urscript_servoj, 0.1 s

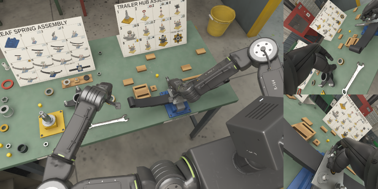R joints 109 14 -126 117 48 -67 119, 478 -6 95, 8 0 -100, 100 1 8, 5, tips 11 28 90, 15 53 92, 5 38 53, -9 35 47, -18 35 43. L joints 132 85 -123 123 89 -60 15, 452 308 233, 1 0 -100, -91 42 -1, 6, tips 12 -26 104, 13 -52 105, 5 -36 63, -8 -34 56, -18 -33 50. Torso joints 712. Base. Camera 39 318 988, 45 -17 -88, -30 -95 3
servoj([1.8946, 0.2421, -2.1995, 2.0439, 0.8338, -1.1737, 2.0761]) # right
rq_move(239) # right
set_thumb([0.011, 0.028, 0.090]) # right
set_index([0.015, 0.053, 0.092]) # right
set_middle([0.005, 0.038, 0.053]) # right
set_ring([-0.009, 0.035, 0.047]) # right
set_little([-0.018, 0.035, 0.043]) # right
servoj([2.3073, 1.4761, -2.1403, 2.1475, 1.5508, -1.0405, 0.2630]) # left
rq_move(237) # left
set_thumb([0.012, -0.026, 0.104]) # left
set_index([0.013, -0.052, 0.105]) # left
set_middle([0.005, -0.036, 0.063]) # left
set_ring([-0.008, -0.034, 0.056]) # left
set_little([-0.018, -0.033, 0.050]) # left
set_torso([0.712])
set_base([0.000, 0.000, 0.0000])

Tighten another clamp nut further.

servoj([1.8824, 0.1923, -2.1784, 2.0083, 0.9132, -1.2712, 2.1721]) # right
rq_move(255) # right
set_thumb([0.018, 0.051, 0.074]) # right
set_index([0.021, 0.029, 0.074]) # right
set_ring([-0.009, 0.036, 0.047]) # right
servoj([2.3093, 1.4746, -2.1384, 2.1466, 1.5536, -1.0431, 0.2630]) # left
set_thumb([0.012, -0.026, 0.105]) # left
set_index([0.012, -0.052, 0.105]) # left
set_middle([0.005, -0.036, 0.062]) # left
set_ring([-0.008, -0.034, 0.055]) # left
set_little([-0.017, -0.033, 0.050]) # left
set_torso([0.710])
set_base([0.000, 0.000, -0.0006])
